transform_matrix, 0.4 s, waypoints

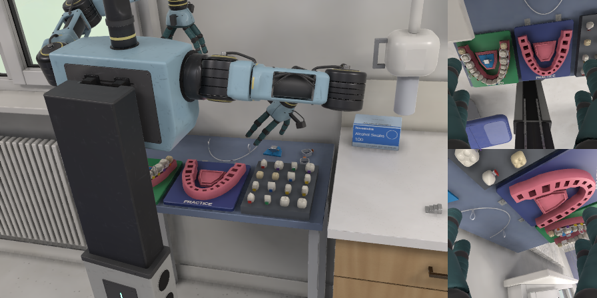R 393 -224 192, 2 51 -86, -94 31 17, 112, tips 19 -66 131, 19 66 131, -19 66 131, -19 -66 131. L 435 60 429, 0 0 -100, 0 -100 0, 112, tips 19 66 131, 19 -66 131, -19 -66 131, -19 66 131. Base. Camera -851 -679 913, 78 38 -50, 40 -91 -8
right matrix: -0.352 -0.936 0.018 0.393 -0.799 0.311 0.514 -0.224 -0.487 0.166 -0.858 0.192; gripper: 0.112; thumb: 0.019 -0.066 0.131; index: 0.019 0.066 0.131; middle: -0.019 0.066 0.131; ring: -0.019 -0.066 0.131
left matrix: 1.000 0.001 -0.002 0.435 0.001 -1.000 0.002 0.060 -0.002 -0.002 -1.000 0.429; gripper: 0.112; thumb: 0.019 0.066 0.131; index: 0.019 -0.066 0.131; middle: -0.019 -0.066 0.131; ring: -0.019 0.066 0.131
base: 0.000 0.000 0.000

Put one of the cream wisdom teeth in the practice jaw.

right matrix: 0.120 -0.991 -0.062 0.378 -0.892 -0.135 0.432 -0.185 -0.436 0.004 -0.900 0.152
left matrix: 1.000 0.001 -0.001 0.435 0.001 -1.000 0.001 0.060 -0.001 -0.001 -1.000 0.429
